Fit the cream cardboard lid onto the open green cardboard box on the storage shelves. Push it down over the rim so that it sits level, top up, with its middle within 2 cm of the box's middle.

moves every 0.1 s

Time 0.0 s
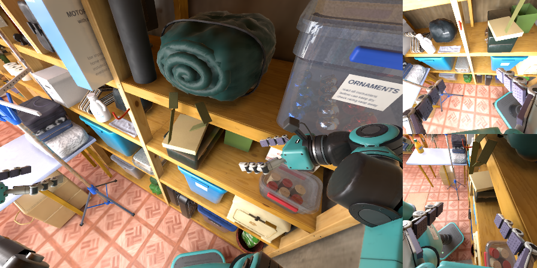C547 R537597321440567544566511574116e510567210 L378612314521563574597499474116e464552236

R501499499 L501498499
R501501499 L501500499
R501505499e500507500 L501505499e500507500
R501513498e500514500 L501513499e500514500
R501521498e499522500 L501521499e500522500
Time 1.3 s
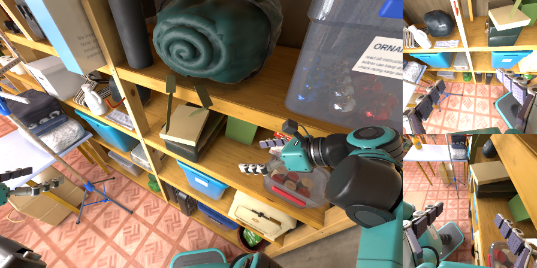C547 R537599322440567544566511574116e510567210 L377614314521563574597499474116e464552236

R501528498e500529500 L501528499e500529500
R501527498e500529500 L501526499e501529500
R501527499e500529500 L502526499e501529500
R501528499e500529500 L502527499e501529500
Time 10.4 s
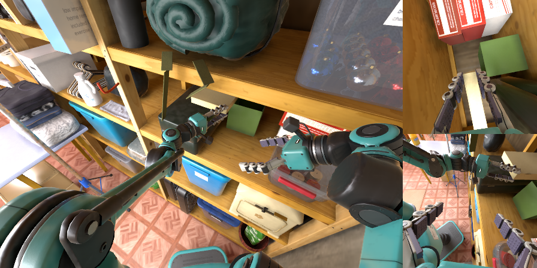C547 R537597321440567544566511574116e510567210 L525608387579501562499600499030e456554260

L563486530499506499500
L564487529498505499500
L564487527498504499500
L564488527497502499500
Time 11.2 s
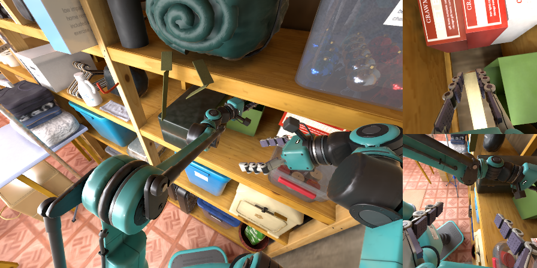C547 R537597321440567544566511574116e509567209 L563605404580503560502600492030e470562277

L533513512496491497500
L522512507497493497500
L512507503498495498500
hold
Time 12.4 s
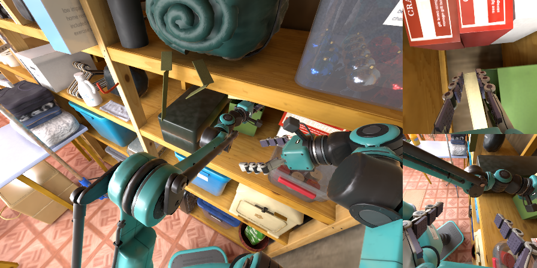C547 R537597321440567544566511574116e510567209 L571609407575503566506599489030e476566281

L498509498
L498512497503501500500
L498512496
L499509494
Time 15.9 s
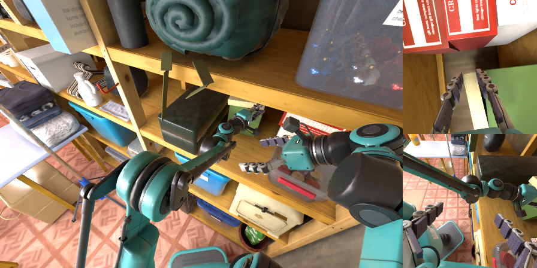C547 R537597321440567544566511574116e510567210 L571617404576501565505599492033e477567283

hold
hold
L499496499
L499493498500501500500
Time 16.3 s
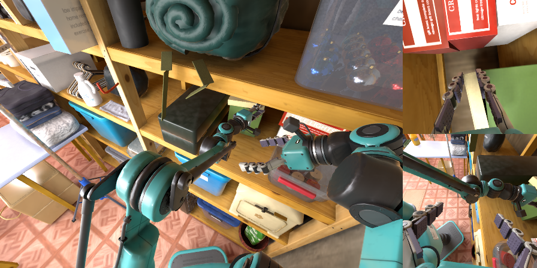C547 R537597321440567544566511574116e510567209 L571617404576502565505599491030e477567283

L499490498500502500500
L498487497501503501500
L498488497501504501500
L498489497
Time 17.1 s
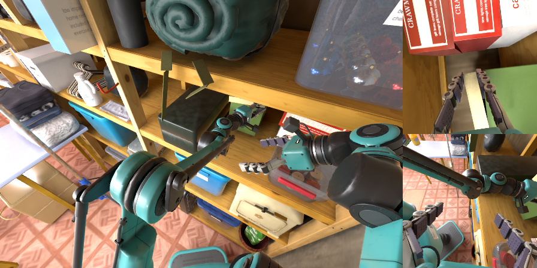C547 R537597321440567544566511574116e509567209 L571614403579503561504599490030e476566282

hold
hold
L499499498
L499502499
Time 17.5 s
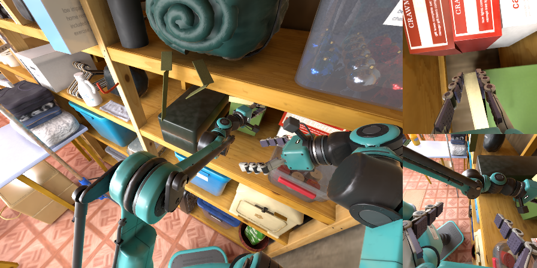C547 R537597321440567544566511574116e509567209 L571614403579503562504599490030e476566282

L499506499
L499508499
L499508498
L499506498
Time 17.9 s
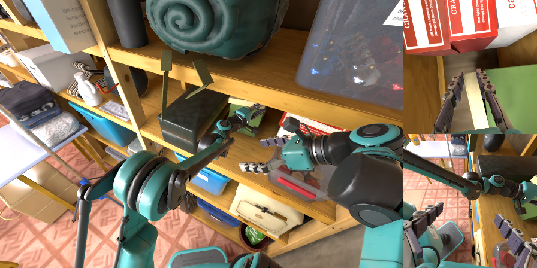C547 R537597321440567544566511574116e509567209 L571617403579503562504599491030e476567283

hold
L499500498500500500510
L499499498500500500505
hold
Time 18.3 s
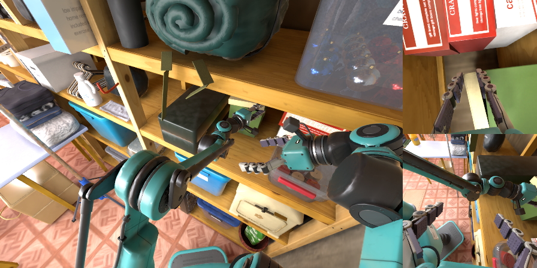C547 R537597321440567544566511574116e510567210 L571617403579503562504600491035e477568284

hold
hold
hold
L496498497
L493497495
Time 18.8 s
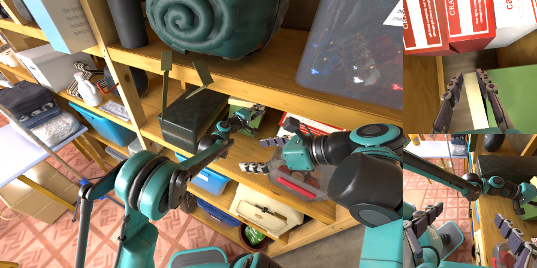C547 R537597321440567544566511574116e510567210 L571618403579503562504599491035e477568283

L488496491
L484494487
L480487487500500502500
L480478492500499503465
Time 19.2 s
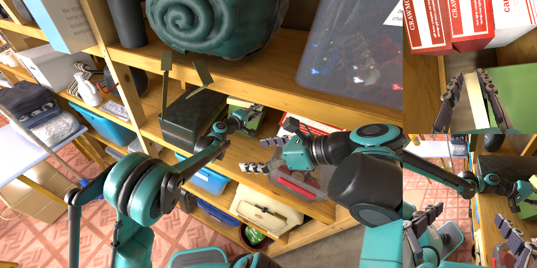C547 R537597321440567544566511574116e509567209 L566616400579503562503600491035e474565281

L483470505499499505500
L489467520499498505500
L496472538499498505500
L502480551500497504500
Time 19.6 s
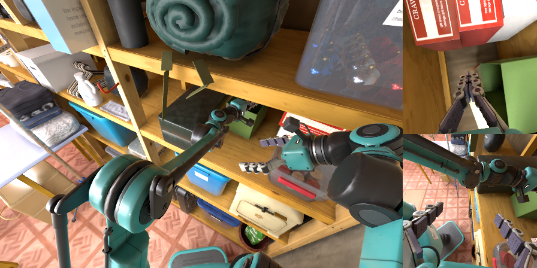C547 R537597321440567544566511574116e510567210 L564607407577509563497599489000e471563278

L507492559500497505500
L511502559499498507500
L511512550499498509500
L509519538499498509500
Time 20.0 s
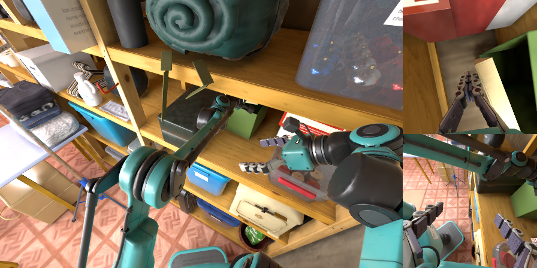C547 R537597321440567544566511574116e509567209 L567608425575515564490599488000e475571289

L505521523
L502521511499499504500
L500518503
L500517500
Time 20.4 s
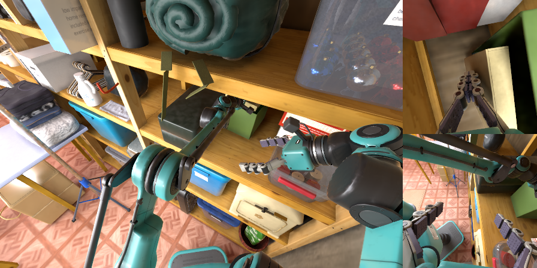C547 R537597321440567544566511574116e509568209 L568615429573519565486598487000e478576294

L499515499500500500500
L499514499
L499512499
L499510499
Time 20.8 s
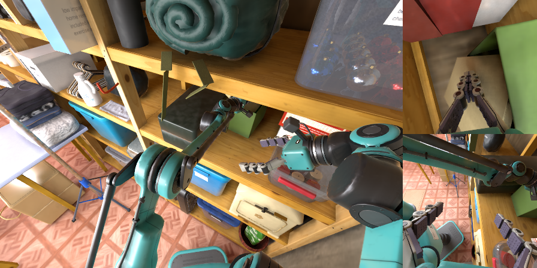C547 R537597321440567544566511574116e509567209 L568620429574519565486598487000e478577295

L499508499
L499507498
L499506498
L499504498
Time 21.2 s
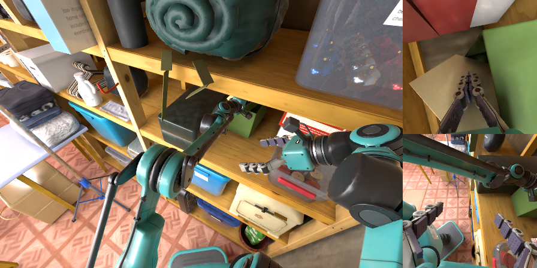C547 R537597321440567544566511574116e509567209 L568622429573519565486598487000e479578296

hold
hold
hold
hold
hold
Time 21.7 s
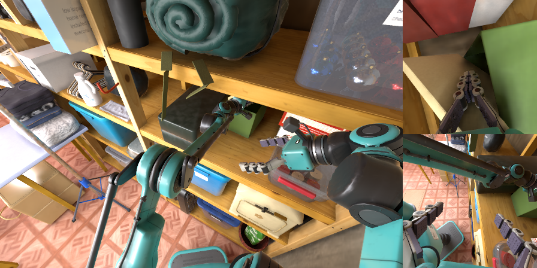C547 R537597321440567544566511574116e510567210 L568623430573521565485598486000e479578297

hold
L499498499
L499496498
L499494495
L499492492
L498491488
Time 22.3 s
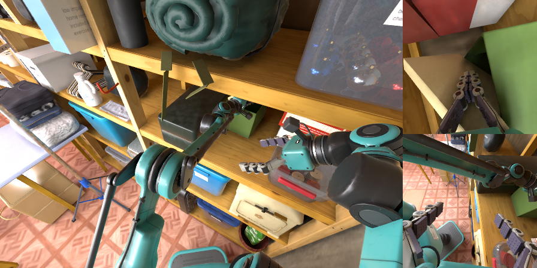C547 R537597321440567544566511574116e509567209 L568622428573520565485598487000e479577295

L497490483
L495490479
L493489474
L490488469
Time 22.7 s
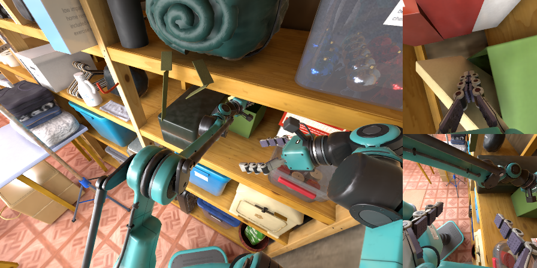C547 R537597321440567544566511574116e509567209 L567619422573519565486598487000e477573291

L485486464
L479484460
L471481457
L464480454
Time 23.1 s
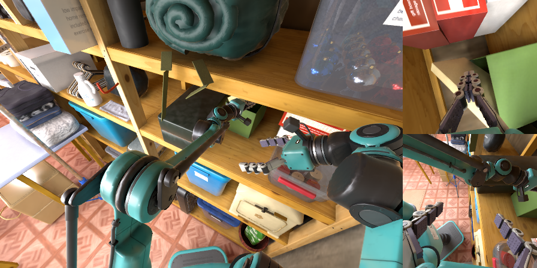C547 R537597321440567543566511574116e509567209 L560615410573519565486598487000e472565282

L460479454
L459480455
L465483463
L474487472
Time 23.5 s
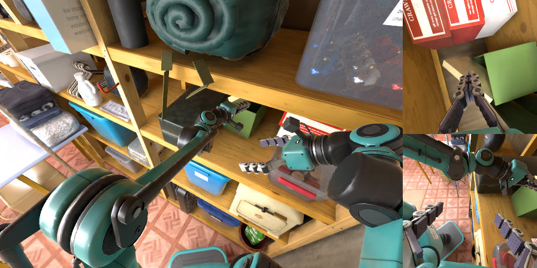C547 R537597321440567544566511574116e510567210 L549609398573519565486598487000e465557268

L484492483
L492495492
hold
hold
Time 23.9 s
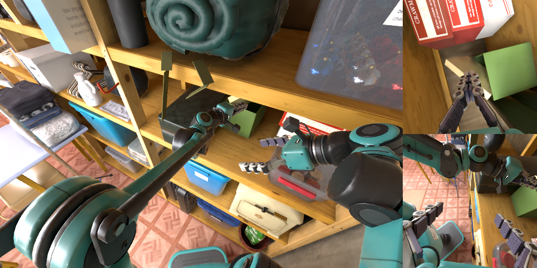C547 R537597321440567544566511574116e510567210 L546608395573519565486598487000e462556264

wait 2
R499501498 L499500498
R499507498e500508500 L499507499e500509501
R499517498e500517500 L499517499e500518501
R500526498e500525500 L499526499e501526502
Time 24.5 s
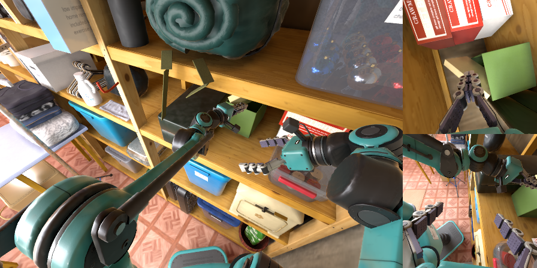C547 R537597321440567544566511574116e510567210 L546609395573519565486598487000e463556264

R500532499e500528500 L499531499e501529503
R500531499e500528500 L499531498e501530502
R499529499e501529500 L499529498e501529501
R499523498e501528500 L499523498e499529499
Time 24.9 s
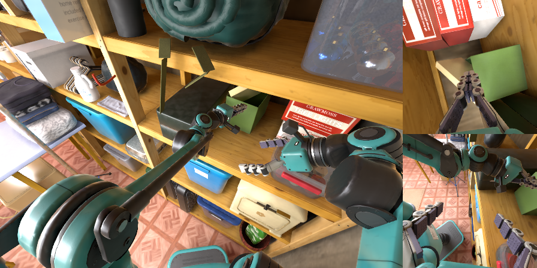C547 R537599321440567544566511574116e509567210 L546610395574519565486598487000e463556265

R499514498e501522501 Le499522498
hold
hold
hold
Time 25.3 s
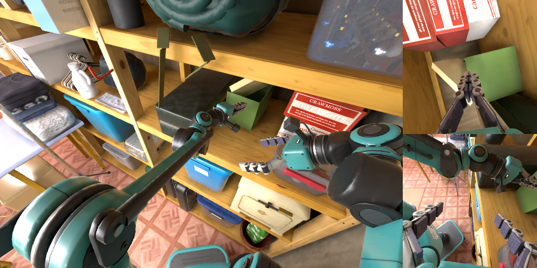C547 R537596321440567544566511574116e510567210 L546608395574519565486598487000e462556264

L500500499
hold
hold
L500498499502501501540
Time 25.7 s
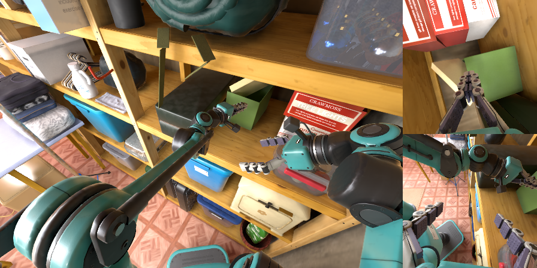C547 R537597321440567544566511574116e510567210 L546608395574519565486598487000e462556264

L500496499504502503540
L500495499507503506540
L501493499510505508540
L502491499514506511533
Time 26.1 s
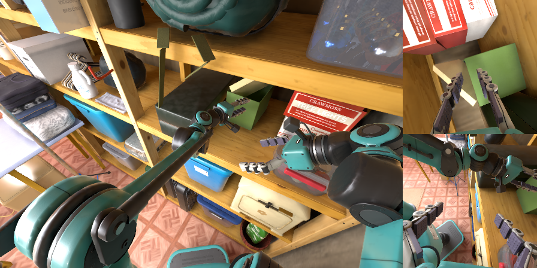C547 R537597321440567544566511574116e510567210 L546607395574519564481598493042e462556264

L503490500516507512500
L503489500518508513500
L503489500519509513500
L503489499520509514500
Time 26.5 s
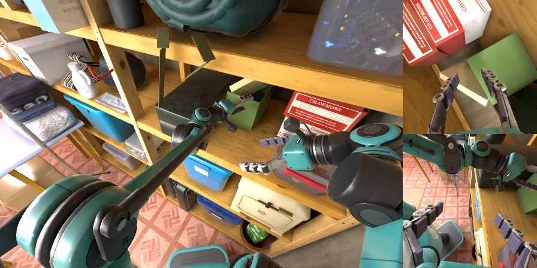C547 R537597321440567544566511574116e510567210 L547604395577518561468594513056e462556265

L503489500520509513500
L503489499520508513500
L503489500520508512500
L503489500521508512500
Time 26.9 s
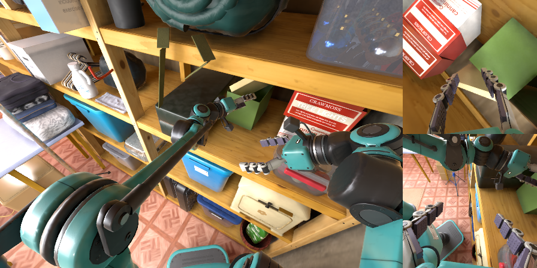C547 R537597321440567544566511574116e510567210 L549602396580516558457583536056e462556266

L503489500521508512500
L503489500521508511500
L503489500521508511500
L503489500522508511500
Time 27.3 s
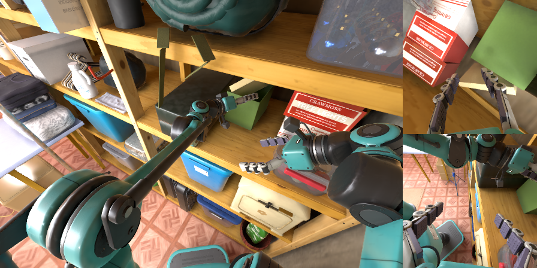C547 R537597321440567544566511574116e510567210 L550599396583514554452567557056e463557267

L503489499522507511500
L503489499522507510500
L503489499522507510500
L503489500523507509500
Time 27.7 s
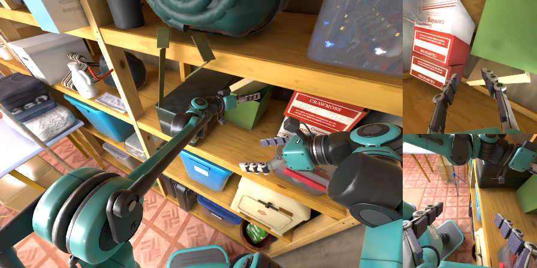C547 R537597321440567544566511574116e510567210 L551596396586512550450546574056e463557269

L502489500523507509500
L502489500523507509500
L502489500523506509500
L503488500523506508500
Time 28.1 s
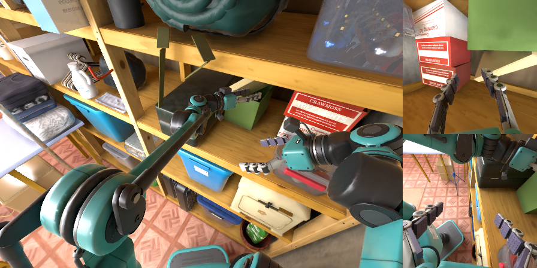C547 R537597321440567544566511574116e510567210 L552593397588509546453521586056e463558271

L504488500523506507500
L505487501524506507500
L506486503524505507500
L507483508524505507500
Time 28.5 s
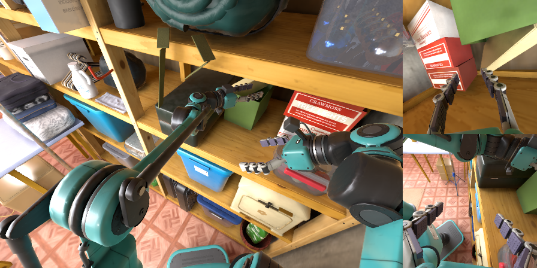C547 R537597321440567544566511574116e510567210 L554590398591505542458495591056e464559273

L509482514524505507500
L508481525524504506500
L507482534524503506500
R499499499 L505484541523502505500
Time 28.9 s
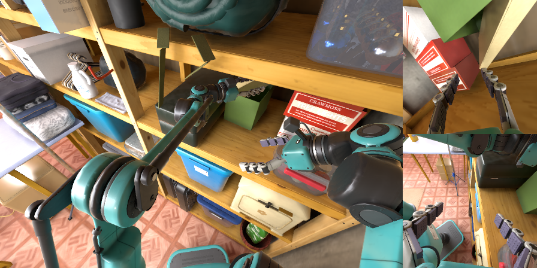C547 R537597321440567544566511574116e510567210 L557584404592501538464469588056e466563280

L503486542520501504500
L501489535516501503500
L500492525511500502500
L499495514507500501500
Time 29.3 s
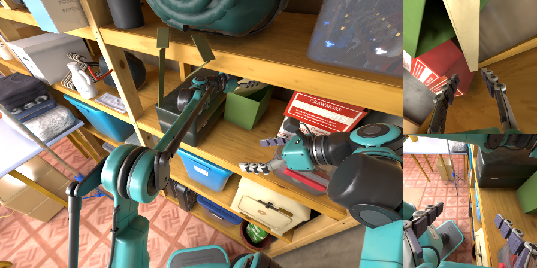C547 R537597321440567544566511574116e509567209 L558581416593498537467451581056e468570291

L499496505
hold
hold
hold
L500499500
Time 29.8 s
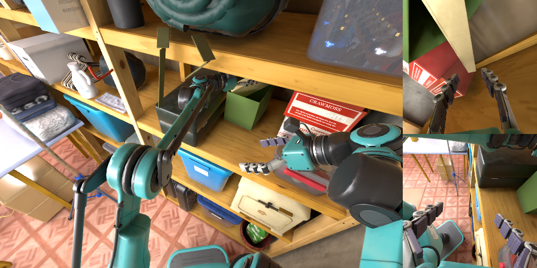C547 R537597321440567544566511574116e509567209 L558581418593497537467448579056e468571292

L502500501
L505502504
L507504506
L509505508
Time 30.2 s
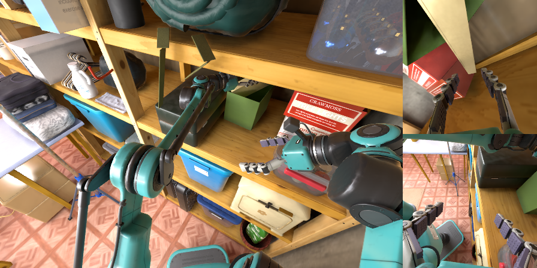C547 R537597321440567544566511574116e510567209 L559582419593497537467448579056e469573294

L509506509501501500500
L509506509
L509506508
L507504506
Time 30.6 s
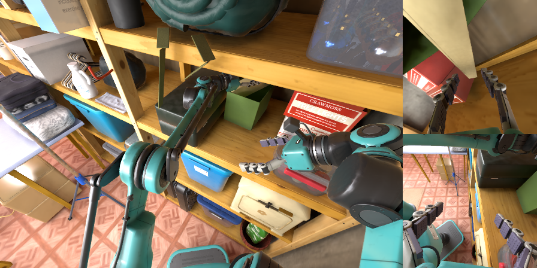C547 R537597321440567544566511574116e509567209 L562584422593497536468448579056e471577298

L505503504
L502501502500500499500
hold
hold
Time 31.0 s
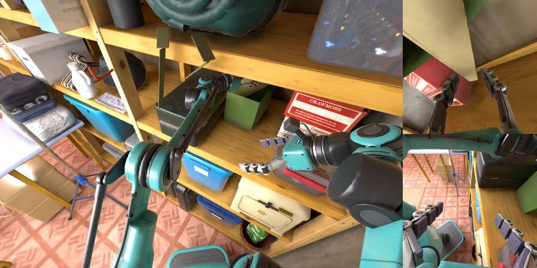C547 R537597321440567544566511574116e509567209 L564585424593496536468448579056e472578299

L499498499500500500465
hold
hold
hold
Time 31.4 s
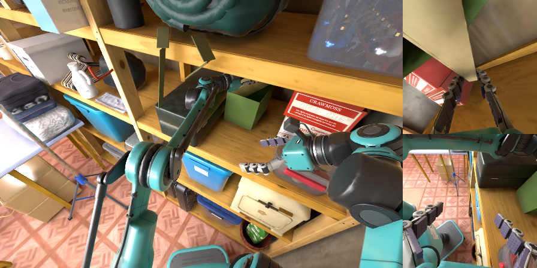C547 R537597321440567544566511574116e509567209 L564585424593496536468448579031e472579300

hold
hold
L499498498
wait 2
L499497499499500499500
L498495500496500499500
L496492502492500498500
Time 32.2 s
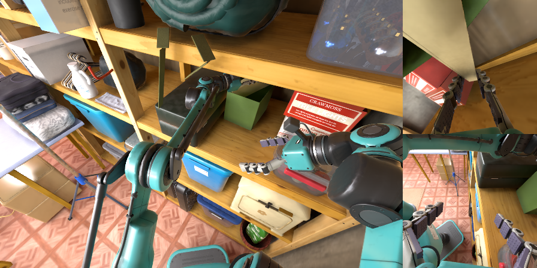C547 R537597321440567544566511574116e509567209 L564585424593496536467449580030e472579300

L494490504489500497500
L493489507486499496500
L493489508484499495500
L493490510483498494500
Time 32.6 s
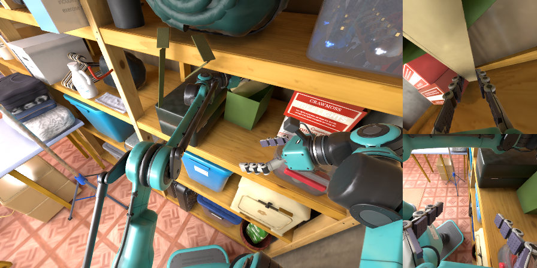C547 R537597321440567544566511574116e509567209 L563583426593498536466462586030e471580301

L492491512483498493500
L492492513483498492500
L492494513483498492500
L493495512484497492500
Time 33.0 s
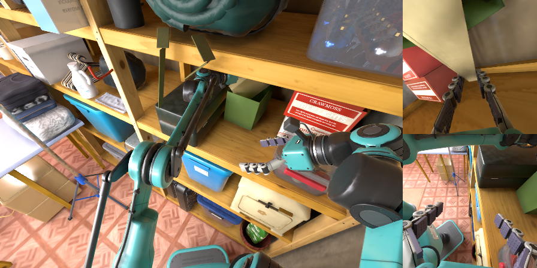C547 R537597321440567544566511574116e509567209 L561581431592499539462481591030e471582303

L493496511484495492500
L493497509484494492500
L492497508485492492500
L492498507485492492500
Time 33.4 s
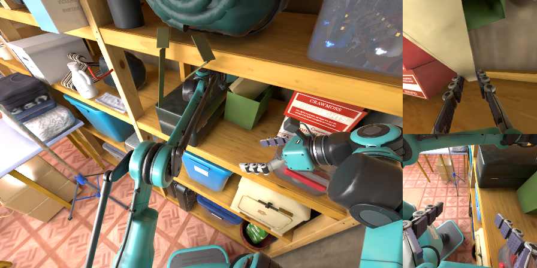C547 R537597321440567544566511574116e509567209 L559580434590498544456501590030e471582303

L492499507486491492500
L492499506486491492500
L491500506487491491500
L491500505487491490500
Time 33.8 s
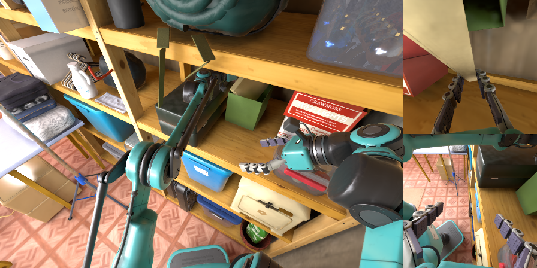C547 R537597321440567544566511574116e509567209 L556580437585497552449518584030e471580301

L490501504488490490500
L490501504489490489500
L490501503489491490500
L492500502491493492500
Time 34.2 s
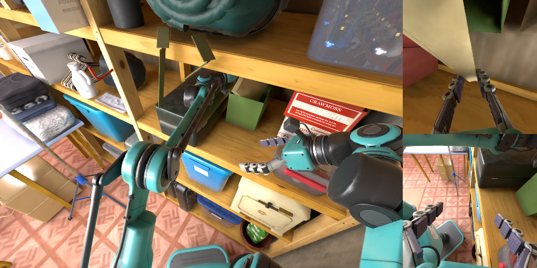C547 R537597321440567544566511574116e509567209 L554581439579495561444534575030e471577298

L494499501493495494500
L496499500496497496500
hold
hold
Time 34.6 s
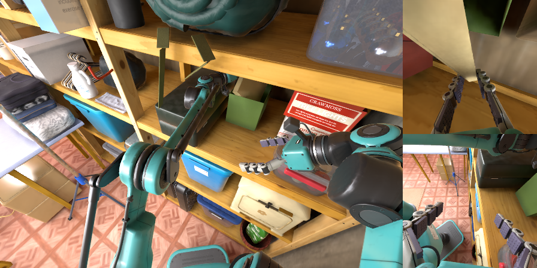C547 R537597321440567544566511574116e509567209 L552582439576495565443542570030e471575296

hold
L498498498499500499500
L497499497498500497500
L496501496497500495500
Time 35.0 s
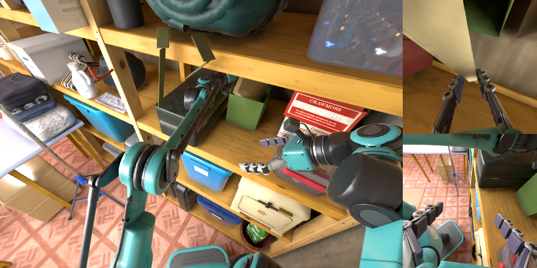C547 R537597321440567544566511574116e509567209 L552582439576495565443544570030e471575296

L494502495496500494500
L493503495495500493500
L493503495494500493500
L493502498494499494500
